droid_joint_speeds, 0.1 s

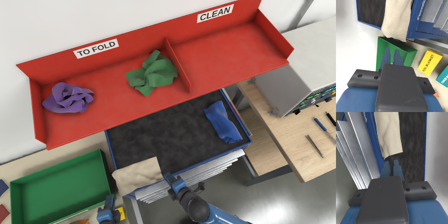R joints -46 9 106 -22 -69 -52, 524 124 52, 74 24 -63, 65 0 76, 13. L joints 36 1 116 34 -79 -124, 530 387 51, 76 -14 -64, -64 0 -77, 13. Torso joints 740. Base. Camera 390 156 991, 42 -14 -90, -37 -93 -2

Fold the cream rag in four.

[0.00, 0.00, 0.00, 0.00, 0.00, 0.00, 0.86, 0.00, 0.00, 0.00, 0.00, 0.00, 0.00, 0.86, 0.000, 0.000, 0.000, 0.00]
